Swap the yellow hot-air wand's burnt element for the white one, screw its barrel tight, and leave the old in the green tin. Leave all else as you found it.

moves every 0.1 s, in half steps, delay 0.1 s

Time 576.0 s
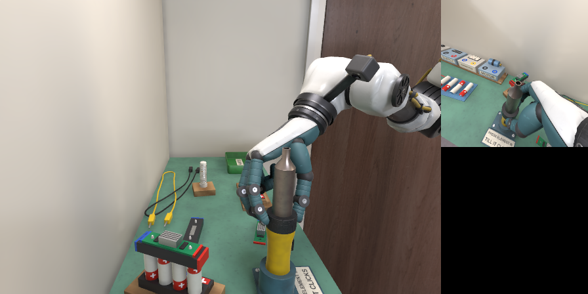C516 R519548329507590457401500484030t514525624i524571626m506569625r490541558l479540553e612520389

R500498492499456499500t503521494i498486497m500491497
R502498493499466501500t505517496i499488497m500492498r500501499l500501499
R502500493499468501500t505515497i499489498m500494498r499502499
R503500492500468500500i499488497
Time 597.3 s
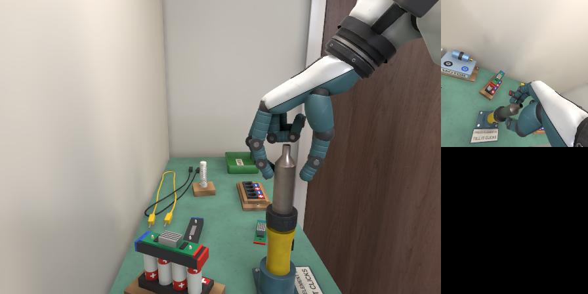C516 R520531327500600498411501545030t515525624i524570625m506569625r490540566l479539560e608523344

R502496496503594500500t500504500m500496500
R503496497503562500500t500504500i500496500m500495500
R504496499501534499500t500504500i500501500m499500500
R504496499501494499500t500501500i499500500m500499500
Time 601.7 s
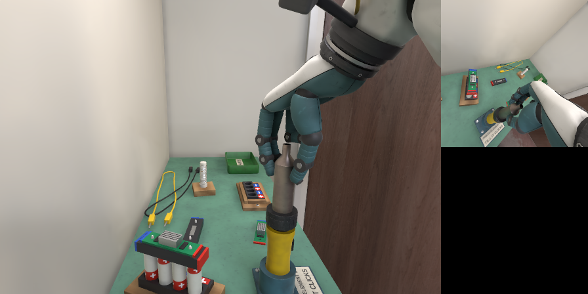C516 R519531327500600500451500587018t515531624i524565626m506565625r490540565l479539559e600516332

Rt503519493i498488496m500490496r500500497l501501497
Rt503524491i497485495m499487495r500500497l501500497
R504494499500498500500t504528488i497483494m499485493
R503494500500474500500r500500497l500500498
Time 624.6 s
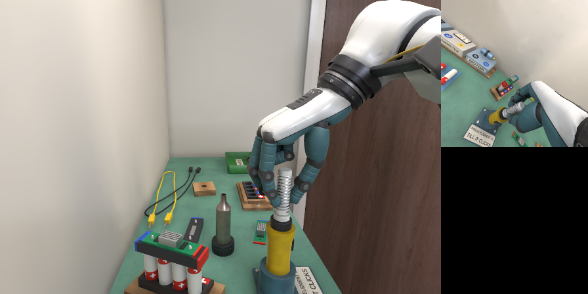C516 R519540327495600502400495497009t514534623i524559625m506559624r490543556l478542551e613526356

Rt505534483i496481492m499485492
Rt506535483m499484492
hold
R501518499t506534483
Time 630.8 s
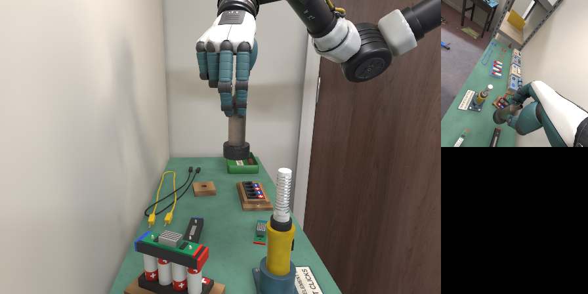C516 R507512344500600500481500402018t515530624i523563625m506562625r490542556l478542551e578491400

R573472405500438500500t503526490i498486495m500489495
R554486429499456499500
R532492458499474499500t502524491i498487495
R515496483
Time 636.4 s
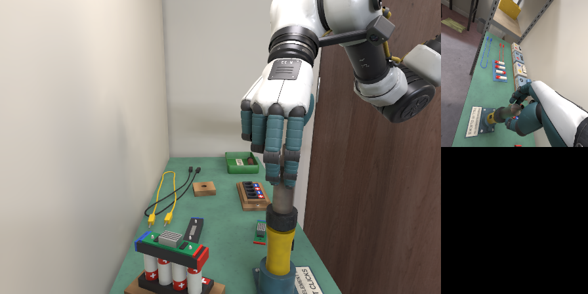C516 R519532328500600501467501406030t515524625i524570625m506569625r490540565l479539559e592512387

R500494497499386499500t500507500i500495500m500495500
R500494497499406499500i500495500
R501496499499436499500t500505500i500495500m500495500
R501494499500464500500t500505498i499498499m500499499r500500499
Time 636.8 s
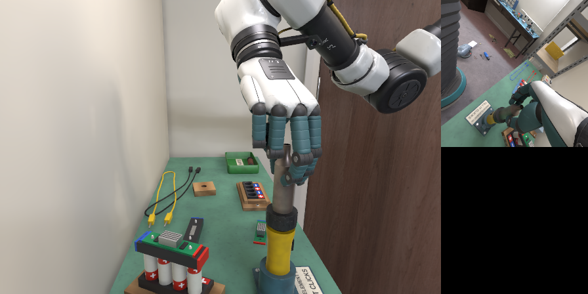C516 R519532327500600500534500406022t515528625i524565626m506565625r490541566l478539560e579505378

R503496500500502500500t501518494i499493498m499494497r500500497l501501498
R503496500500540500500t502527490i498488496m499489495
R504496502500580500500t503530488i498486495m499488495r500500497l501501497
R506496500501608501500t505532486i497484494m500487494r500500497
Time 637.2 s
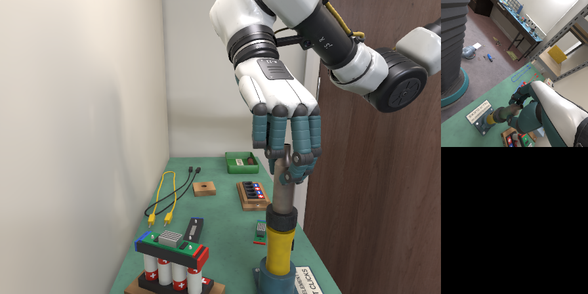C516 R519532328500600500528500404018t514531624i524564625m506563624r490541564l479539558e578505376

R504496499501622501500m500486494l501500498
R504496496500624500500t505530487r500500497l500500498
R504496496499622501500t504529489i498485495m500487495l500500498
R504496496499620501500t504527489i498486495m500488495r500501497l500500498
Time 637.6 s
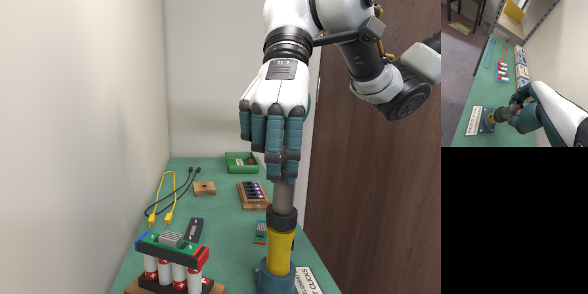C516 R519532328501600500454501411017t514531624i524564625m506563624r490541561l479540555e590510387

R503496497501616501500t504525491i498487496m500489496r500501497l500501498
R503496497501614501500t505522492i498489496m499491496l500501498
R503496497503614500500t504520493i498490497m499491497r500501498l500501498
R502496496501616499500t504519494m500492497r500501498
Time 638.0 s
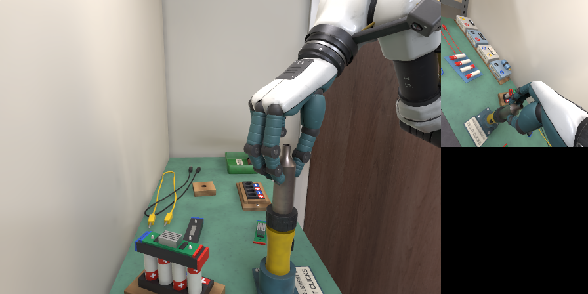C516 R519532328500600499406499466017t514531624i524564625m506563625r490541558l478541552e603522371

R502496496501622499500t504518494i498490497l500501499
R502496496501628499500r500501499
R502496496504632499500t504519494
R502496496504624499500
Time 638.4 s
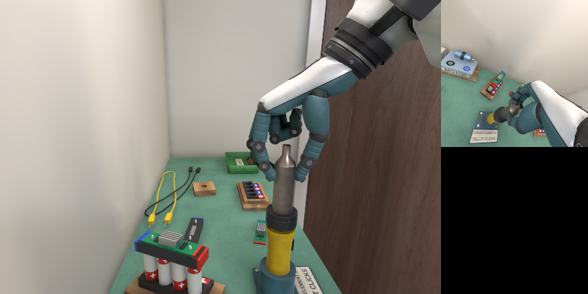C516 R519532328500600498409501542018t515531624i524564625m506563625r490543556l478542551e607523345

R502496496503604500500t504521493m499491497
R503496497503572500500t502512497i499494498m500495498
R503496497501542499500t500501500i500499500m500499500
R503496497501508499500t500498500i500502500m501502500
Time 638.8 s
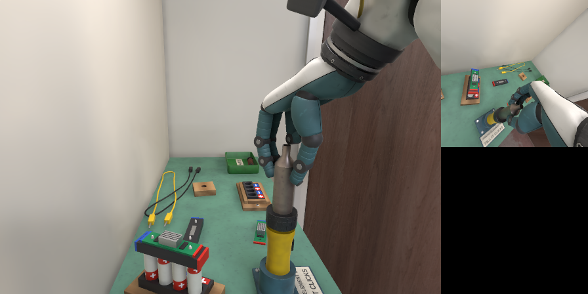C516 R519532327499600500450500586018t514530624i524564625m506563625r490543556l478542551e601517333

R503496497499468499500t501496500i500504500m500504500
R504496499500428500500t501496500i500505500m500505500
R503496500500394500500
R504498502500376500500t500497500i500501500m500501500r500499501l500499501
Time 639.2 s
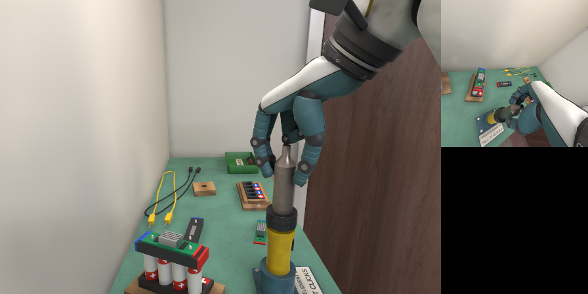C516 R519532327500600499430500571027t514526625i525568625m506568625r490543556l478542551e602518334

R503496503500370500500i499500500r500498504l500500503
R501496501501372501500i499500500m500500501l501498505
R501496501500376503500t501500500m500501500r500499507l501499503
R501498499500382500500l501498504
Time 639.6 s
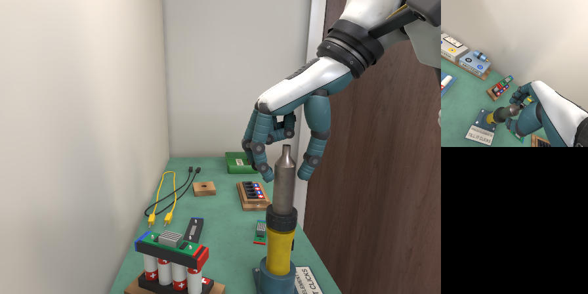C516 R519532328500600500400500498030t514524624i524569625m506569625r490541560l478540555e607524352

R504496499499384499500r500500504
R503496497499388499500r500500502l501499503
R503496500499386499500r500500502l500500502
R501498499499382499500
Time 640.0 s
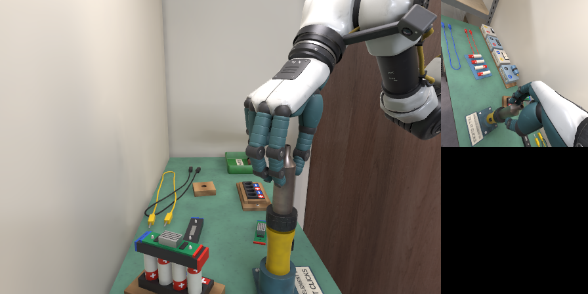C516 R519532327500600501428500430030t515524624i524569625m506570625r490540565l479539558e599519378

R500496500499380499500
R499496499499376499500
R499494499499378499500t500505500i500496500m500496500
R499494499499396499500
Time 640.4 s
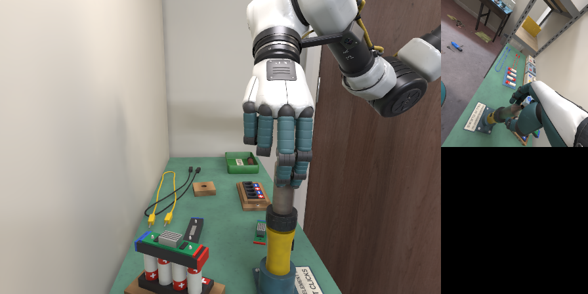C516 R519532328499600501498501400030t515524624i524569625m506570625r490540566l478539559e586508386

R501496499499422499500t500505500i500495500m500496500
R503496500499454499500t500505500i500495500m500495500
R503496500500476500500t500503499i500499500m500499500
Rt501519494i499492497m500493497r500500498l500500499
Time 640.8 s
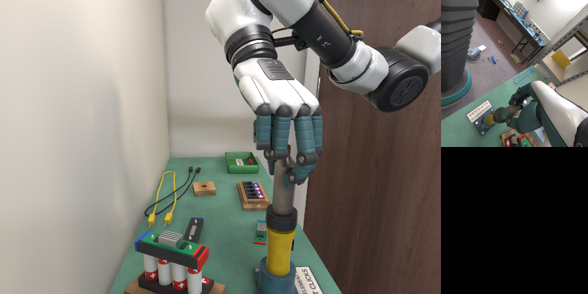C516 R519532327500600499543499410021t516528625i524564626m506564625r490540566l478539559e577504375

Rt503531487i498486495m499487494r500500497l501500497
Rt502525491i498488496m499490496
Rt501523492i498488496m499489496r500500497
R503494497500502500500t501523492i498487496r500500497l501501498
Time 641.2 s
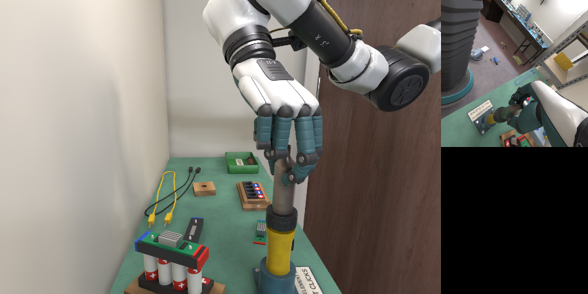C516 R519532328500600500545500411018t516531624i524564625m505564625r490540563l479539557e577504373

R503496497500522500500l501501498
R503496497500550500500t501524491r500500497l500500498
R504496499500584500500l500500498
R504496499500608500500t502525491i497488496r500500497l500500498
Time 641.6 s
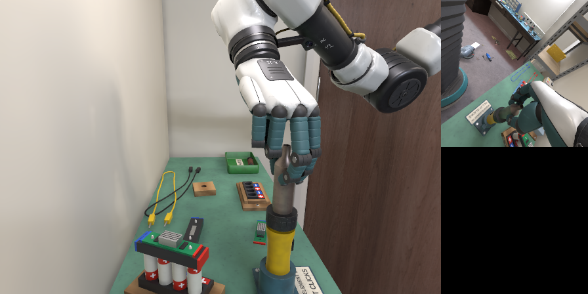C516 R519532328500600500526500404017t515531624i525563625m505562624r490540560l479540554e579505377

R504496499500622500500t502517495i498492498m501495498l500501498
R503496497500624500500t503516496i498493498r499501498l500501498
R503496497500622500500
R502498496500618500500t504516495i498492497m500493497r500501499l500501499
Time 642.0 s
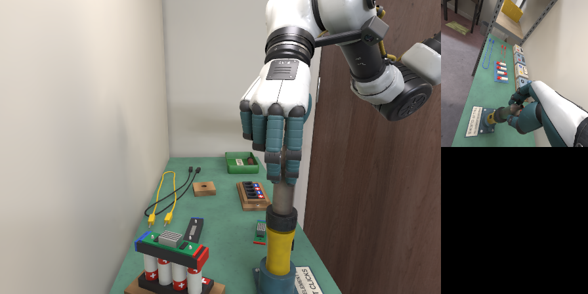C516 R519532328500600500452500412018t514531624i524563625m506564625r490541558l479541552e591511388

R502498496501616501500t504517494i498491497m500492497r500501499
R503498497501614501500i498492497
R503496497503614500500t504517495m500493498r500501499
R503498497501618499500t505519494i498491497m499492497r500501499
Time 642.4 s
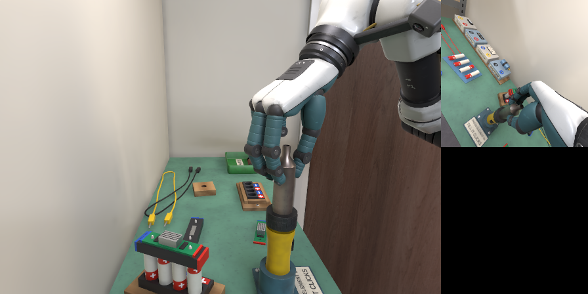C516 R519532328499600499405499467018t514531624i524563625m507564625r490542557l478541551e603522371

R502498496501622499500t505521493i498489497m499491496
R502498496501628499500
R502496496503632497500
R502496496503622497500
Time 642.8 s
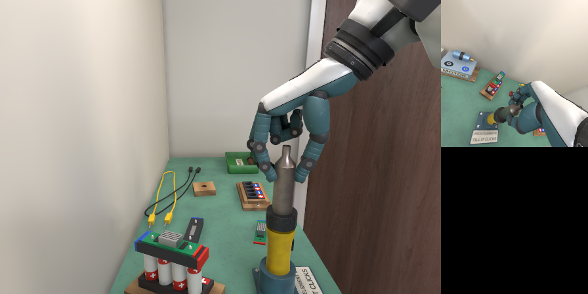C516 R519532327499600499410500544017t515531624i525563625m506563624r490543556l478541551e608523345

R503496497503600497500
R503496497501570499500t502511497i498495498m500496498
R503496497501540499500t501500500i500501500m500499500
R504496499501504499500t500498500i500502500m500502500
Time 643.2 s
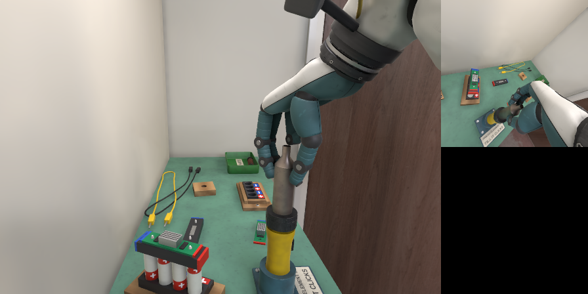C516 R519532327499600500451500587018t514530624i524563625m506564625r490543556l478541551e601517333

R504496499501462499500t501496500i500504500m500504500
R504498499499424499500t501495500i500506500m500506500r500499502l500499501
R504498499499392499500t501495500m500506500r500497503l501497503
R504498502500374500500t500497500m500502500r500498506l500498505
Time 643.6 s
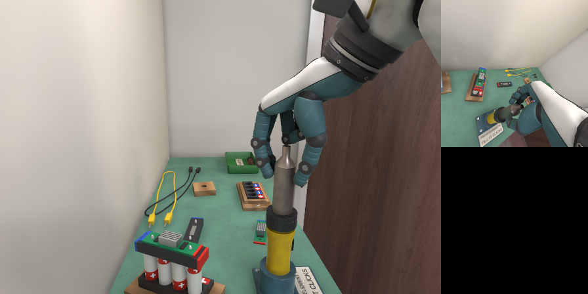C516 R519532327500600500429501570028t515526624i524568625m506569625r490542557l478541551e603518334

R503496503501368501500t500499500i499500500r500499504
R501496501500372503500r500500503l500500502
R500496500499378501500r500500502l500501503
R501496499499384499500r500500502
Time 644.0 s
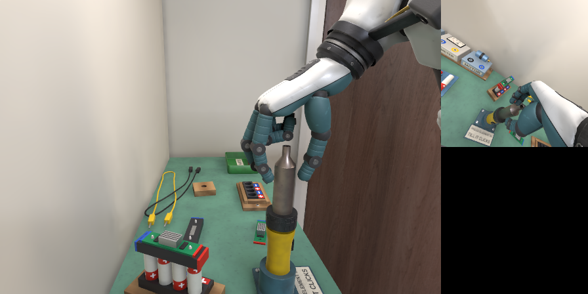C516 R519532328500600501400500495031t515524624i524569625m506570625r490540562l478539556e607524352

R504496499499388499500r500500502
R504496499499388499500r500500502l501500501
R503498500499386499500r500500502
R500498500499382499500l501499501
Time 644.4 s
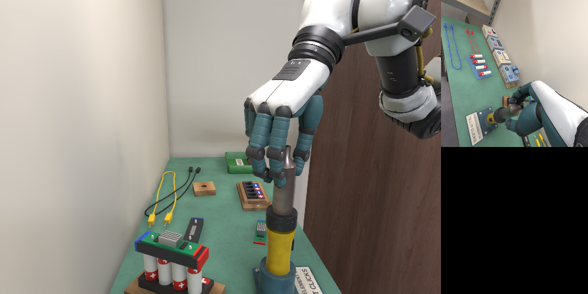C516 R519532327500600501429500429031t515524624i523569625m506570625r490540564l478540558e599518379

R499496499499378499500r500500501
R499496499499374499500
R500494497499380499500t500505500i500495500m501496501
R501496499499398499500
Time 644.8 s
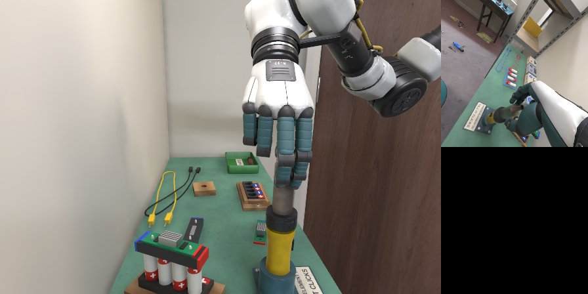C516 R519532328499600501500501400031t515524624i523569625m506570625r490540566l479539559e586508385

R501494499499426499500t500505500i500495500m500496500
R503496500499456499500t500499500i500496500m500495500
R503496500500488500500t501512497i499495499m499494498r500500499
R503496500500530500500t503527490i498488496m499488495r500500497l500500498
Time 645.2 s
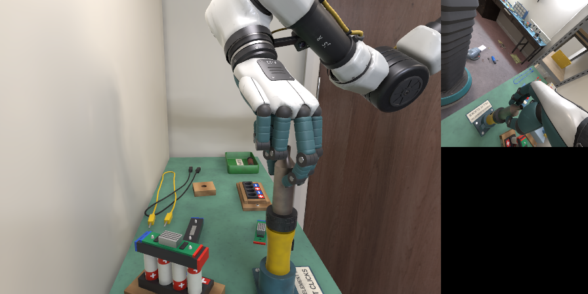C516 R519532327500600499543499409022t515527625i524564626m506564625r490540566l479539559e577504374

R503498500501568501500t503528489i498488495
R503496500500600500500t503527490i498486495m500489495r500500497l501500497
R504496499500618500500t503525491r500500497
R504496499500624500500t503527490i498485495m500488495l501501497
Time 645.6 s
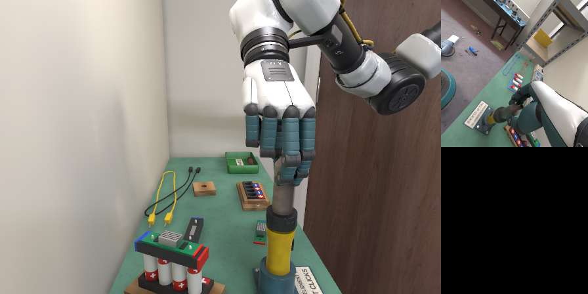C516 R519532328500600500498500400017t515531624i523563625m506562624r491540562l479539557e583507383

R506496497500624500500t504529488i498484494m499487494r500500497
R503496497500620500500
R503496497501618501500t504526490i498486495m500488495r500500497l500500498
R503496497501614501500t505524492i497488496r499501498l500500498
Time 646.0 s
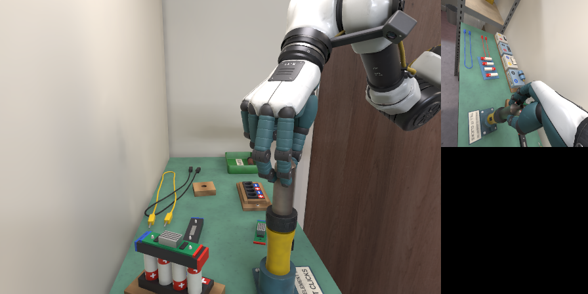C516 R519532328501600499428500430016t514531624i524562625m505562624r491540559l479540554e596515384

R503496497501614501500t504523492m500490496l500500498
R503496497501616499500t504520493i498489496m500490496r499501499l500501498
R503498497501622499500t504519494i499490497m500491497r500501499
R503498497504626499500t504518495m500492497l500501499
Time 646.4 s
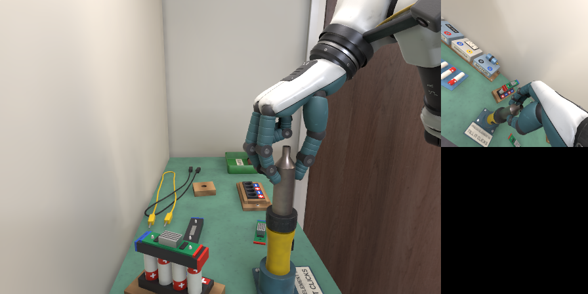C516 R519532328500600499400500497017t514530624i524563625m506563625r490541557l479541552e606524360

R504498496504630499500r500501499
R503496494503630497500r500501499
R503496494501610499500t503517495i498491497r500502499l500501500
R502496496503584500500t502512497i498494498m500495498r500501500
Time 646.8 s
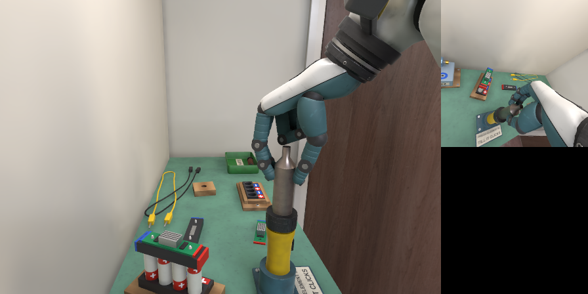C516 R519532327500600499429501571017t515530624i524563625m506563625r490542556l478541551e605520338

R503496497503550500500t501503499i500498499m500498499r500499500l500499500
R503496497501520499500t501499500i500502500m500501500l500499500
R503496497500478497500t501497500i501504500m500503500r500499500
R504498499499440499500t501495500i500505500m500505500r500500501
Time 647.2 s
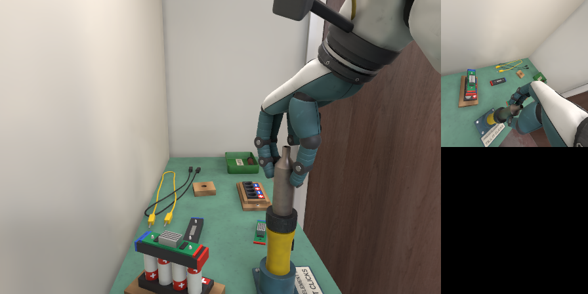C516 R519532327500600500452500588021t514529624i525564625m506564625r490541556l478541551e600516332

R504498499500402500500t501495500i500505500m500506500r500499504l501498502
R506498500500380500500i499503500r500498504l501499505
R504496502501370501500t500499500m500501500r500499506
R503496503500372500500l500500503
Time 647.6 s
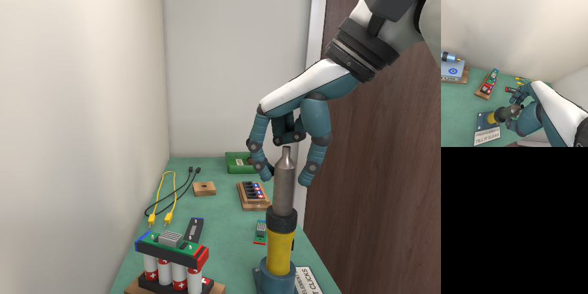C516 R519532327501600500410501543031t515524624i524569625m506570625r490540560l479539554e606521340

R501496501499376501500l500500502
R501496499499380501500r500500502l500500502
R503496497500386500500r500500502
R503496497500388500500l500500502
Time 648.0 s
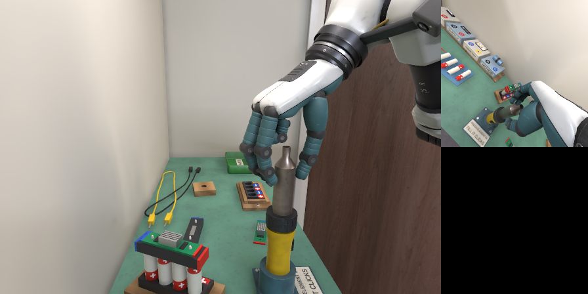C516 R519532328499600500406500466031t515524624i524569625m506570625r490540564l478540557e605523364

R501496499499386499500r500500502
R501498499499382499500
R500496500499380499500l501500501
R500496500499376499500
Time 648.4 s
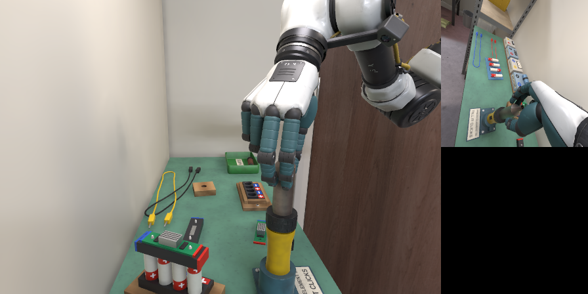C516 R519532327499600501454500411031t515524624i524569625m506570625r490540566l478540559e594514385

R497496500500376497500t500505500i500496500m500496500
R499496499500390497500m500495500
R500494497499414499500t500505500i500496500m500495500
R503494497499446499500t500505500i500496500m500495500
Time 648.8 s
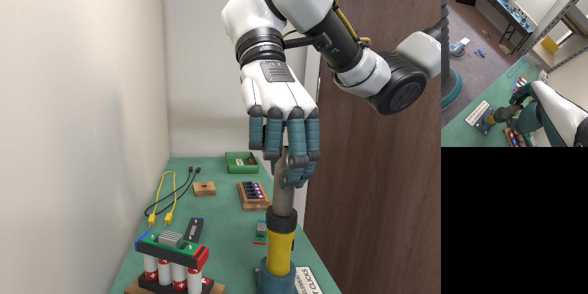C516 R519532327500600501527501404023t515528625i524566625m506566625r490540566l479539559e581506380

R504494499499470499500t500501500i500501500m499500500
Rt501514496i499495499m500495498r500501498l500500499
Rt503527490i498489496m499490495r500500497l500500497
Rt504532487i498486495m500486494
